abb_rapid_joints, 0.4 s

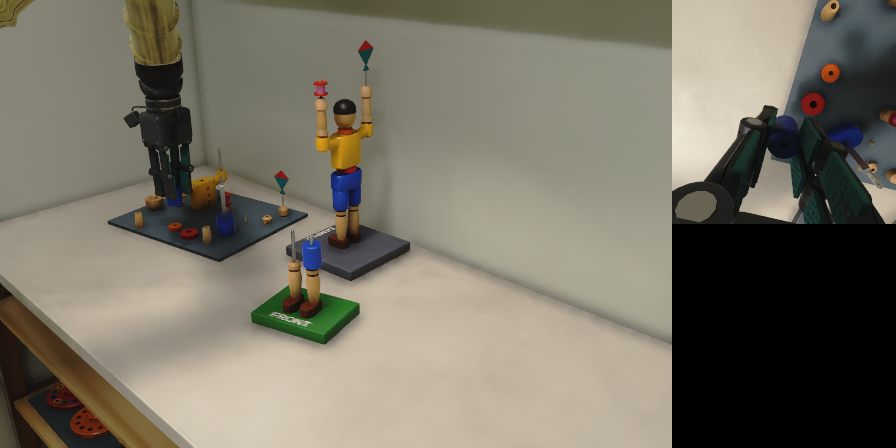R joints 131 24 32 102 -52 -52 -40, 756 -157 136, 0 1 -100, 99 -10 0, 26. Torso joints 580. Base. Camera -173 -1106 598, 78 49 -39, 52 -85 -3
MoveAbsJ [131.0,24.1,32.2,101.8,-51.8,-52.1,-39.8], vmax, fine, tool0;
g_MoveTo 25.5;
Set_torso [580.0];
Set_base [0.0,0.0,0.0];

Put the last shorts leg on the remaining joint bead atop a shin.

MoveAbsJ [137.5,34.5,27.4,106.5,-55.5,-55.6,-47.3], vmax, fine, tool0;
g_MoveTo 15.9;
Set_base [-0.1,0.1,0.0];
